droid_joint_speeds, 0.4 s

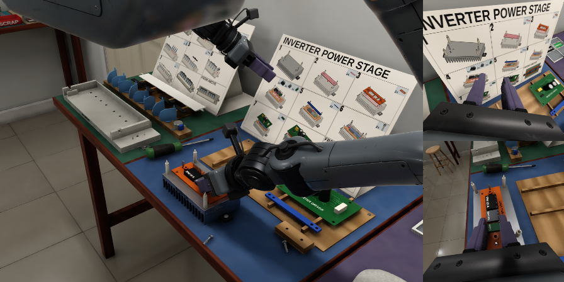R joints 31 31 -102 100 0 -16 -148, 234 80 64, 12 77 -63, 99 -16 0, 27. L joints 76 53 -119 101 0 -9 -102, 549 170 207, 54 -55 -64, -71 -70 0, 34. Torso joints 593. Base. Camera -281 -431 601, 62 60 -51, 70 -72 -1

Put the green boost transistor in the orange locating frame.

[0.00, 0.00, 0.00, -0.01, 0.00, 0.01, 0.00, 0.55, 0.00, 0.00, 0.00, 0.00, 0.00, 0.00, 0.00, 0.64, 0.000, 0.000, 0.000, 0.000]
